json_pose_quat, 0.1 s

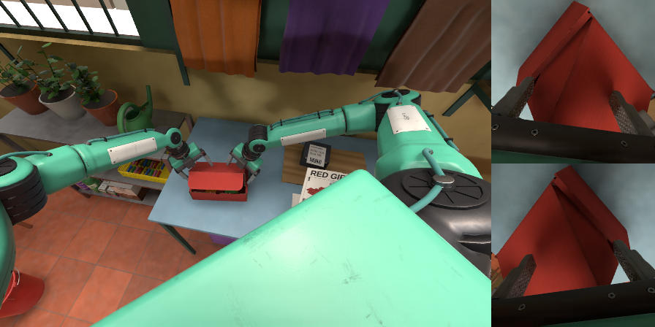R 512 -234 126, 18 28 -94, -90 -35 -27, 104. L 598 -95 123, -17 -28 -95, 4 -96 27, 100. Base. Head -30 54. Camera 120 -39 790, 51 -29 -81, -50 -87 0
{"right": {"position": [0.512, -0.234, 0.126], "rotation": [0.169, -0.821, 0.544, 0.006], "gripper": 0.104}, "left": {"position": [0.598, -0.095, 0.123], "rotation": [0.140, 0.986, 0.008, -0.088], "gripper": 0.100}, "base": [0.000, 0.000, 0.000], "head": [-0.521, 0.944]}

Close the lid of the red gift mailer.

{"right": {"position": [0.495, -0.234, 0.148], "rotation": [0.145, -0.845, 0.514, -0.015], "gripper": 0.101}, "left": {"position": [0.601, -0.089, 0.123], "rotation": [0.123, 0.989, -0.037, -0.072], "gripper": 0.107}}
